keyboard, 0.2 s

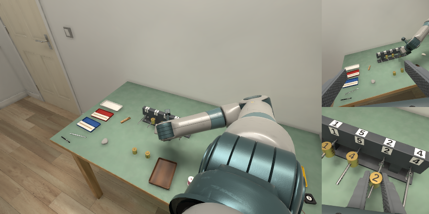R 59 682 650, 15 72 68, 98 0 -21, 25. L -480 308 249, 54 30 79, 82 4 -58, 128. Camera 745, 0 62 79, 100 0 0

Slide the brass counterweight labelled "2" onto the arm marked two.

R> d6 w12 x12
